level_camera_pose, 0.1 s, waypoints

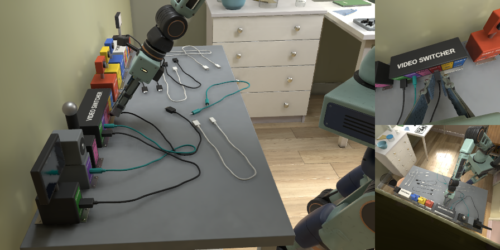R -203 462 874, -56 83 -2, -3 1 100, 18. Base. Camera 1313, -1 51 86, 100 2 0
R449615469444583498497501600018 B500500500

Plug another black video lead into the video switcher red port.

R444615469443582498497501600000
